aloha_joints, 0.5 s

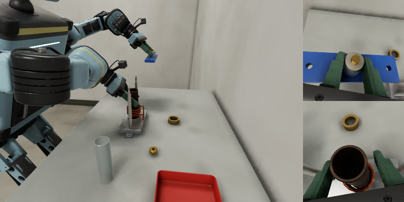R joints 111 18 -100 120 -144 87 98, 494 0 961, 72 12 -68, 17 -99 0, 64. L joints 149 66 -116 130 -119 59 64, 529 264 1105, 75 -13 -65, -18 -98 -1, 29. Torso joints 433. Base. Camera 628 -630 1251, -10 90 -42, 99 11 1
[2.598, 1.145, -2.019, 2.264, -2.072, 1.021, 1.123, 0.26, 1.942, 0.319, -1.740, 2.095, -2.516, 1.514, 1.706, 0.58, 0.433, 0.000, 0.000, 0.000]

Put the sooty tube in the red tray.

[2.599, 1.146, -2.018, 2.265, -2.072, 1.022, 1.124, 0.00, 1.942, 0.319, -1.738, 2.094, -2.514, 1.514, 1.704, 0.00, 0.433, 0.000, 0.000, 0.000]
